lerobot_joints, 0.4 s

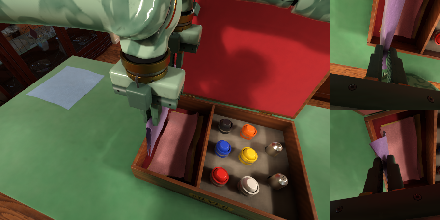R joints 122 16 -102 77 -105 107 -131, 566 -74 227, 1 -1 -100, -42 -91 0, 9. L joints 125 14 -94 109 143 -103 101, 395 0 230, 2 1 -100, -42 -91 -1, 10. Torso joints 237. Base. Head -6 49. Camera 188 -8 488, 66 -6 -75, -10 -100 0
{"right_j1.pos": 122.5, "right_j2.pos": 16.4, "right_j3.pos": -102.4, "right_j4.pos": 77.1, "right_j5.pos": -104.9, "right_j6.pos": 107.1, "right_j7.pos": -130.8, "right_grip.pos": 8, "left_j1.pos": 125.2, "left_j2.pos": 13.8, "left_j3.pos": -93.6, "left_j4.pos": 109.4, "left_j5.pos": 142.7, "left_j6.pos": -102.7, "left_j7.pos": 101.0, "left_grip.pos": 9, "t1.pos": 237.5, "forward.pos": 0.0, "left.pos": 0.0, "turn_left.pos": 0.0, "pan.pos": -5.6, "tilt.pos": 48.7}

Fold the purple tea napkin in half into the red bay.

{"right_j1.pos": 122.4, "right_j2.pos": 16.5, "right_j3.pos": -102.4, "right_j4.pos": 77.1, "right_j5.pos": -104.9, "right_j6.pos": 107.0, "right_j7.pos": -130.8, "right_grip.pos": 5, "left_j1.pos": 125.3, "left_j2.pos": 13.8, "left_j3.pos": -93.6, "left_j4.pos": 109.4, "left_j5.pos": 142.8, "left_j6.pos": -102.7, "left_j7.pos": 101.0, "left_grip.pos": 6, "t1.pos": 237.5, "forward.pos": 0.0, "left.pos": -0.1, "turn_left.pos": 0.0, "pan.pos": -5.6, "tilt.pos": 48.7}
